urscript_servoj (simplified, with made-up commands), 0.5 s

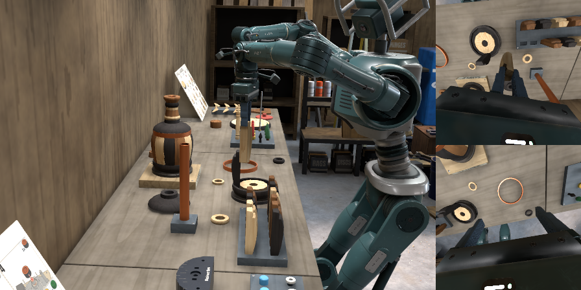R joints 130 47 -122 95 -64 88 -140, 467 -268 309, -1 0 -100, 0 -100 0, 110. L joints 119 35 -107 102 113 -86 46, 439 135 286, -1 0 -100, 28 96 0, 16. Torso joints 413. Base. Camera 416 1632 634, 7 -96 -27, -100 -8 2
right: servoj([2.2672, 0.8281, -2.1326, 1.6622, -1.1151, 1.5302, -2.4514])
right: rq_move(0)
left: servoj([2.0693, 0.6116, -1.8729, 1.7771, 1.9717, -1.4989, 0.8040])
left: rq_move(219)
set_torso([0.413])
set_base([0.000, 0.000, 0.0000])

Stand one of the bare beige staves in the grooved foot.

right: servoj([2.2660, 0.8283, -2.1328, 1.6625, -1.1154, 1.5287, -2.4515])
left: servoj([2.1615, 0.3387, -1.9039, 1.5561, 2.1335, -1.4820, 1.6040])
left: rq_move(254)
